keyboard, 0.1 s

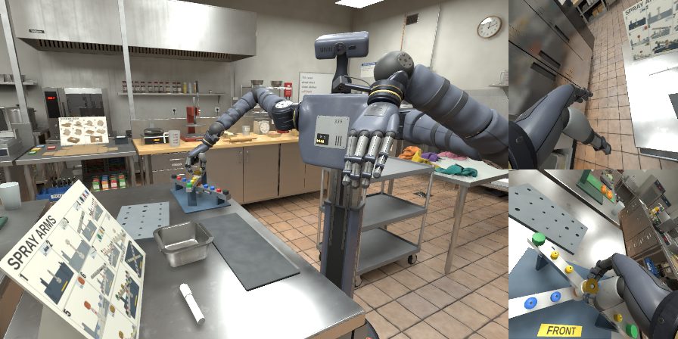R -274 354 1282, 1 100 -1, -98 1 -21, 26, tips 16 25 125, 24 65 125, 6 67 125, -10 43 56, -22 41 51. L 206 144 517, 0 100 0, 60 0 80, 96, tips 15 12 123, 21 -106 124, 4 -106 125, -13 -107 122, -28 -104 102. Base. Camera 1392, 0 26 97, 100 -1 0

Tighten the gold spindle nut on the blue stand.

R> e10 x15 ring 1 -1 1
